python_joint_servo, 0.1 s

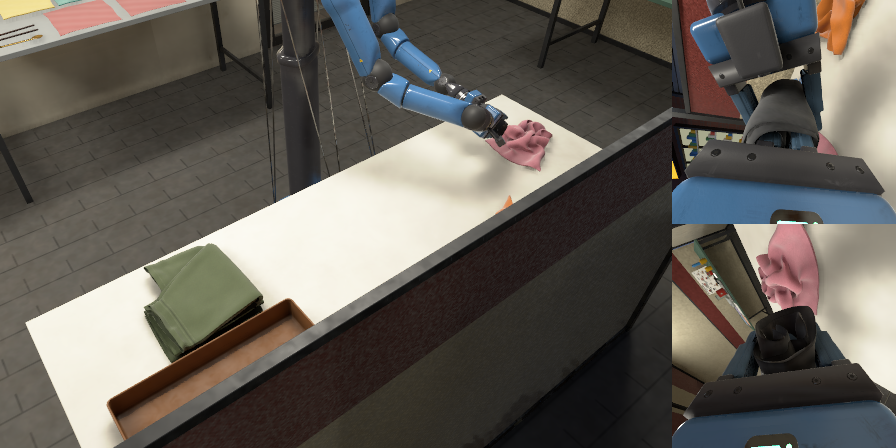R joints 1 21 63 -123 71 20, 612 -48 165, 27 79 -55, -43 -42 -80, 66. L joints -28 6 71 -131 0 -129, 604 -59 175, 86 -45 -22, -27 -4 -96, 13. Torso joints 826. Base. Camera 699 -1733 1246, -26 67 -69, 93 36 0
right.servo_j([0.018, 0.358, 1.092, -2.151, 1.247, 0.346])
right.gripper.move(0.066)
left.servo_j([-0.483, 0.099, 1.245, -2.293, -0.002, -2.255])
left.gripper.move(0.013)
torso.move(0.826)
base.move(0.000, 0.000, 0.000)

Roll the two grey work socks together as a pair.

right.servo_j([0.023, 0.377, 1.057, -2.155, 1.242, 0.333])
right.gripper.move(0.065)
left.servo_j([-0.483, 0.096, 1.249, -2.300, -0.004, -2.252])
left.gripper.move(0.014)
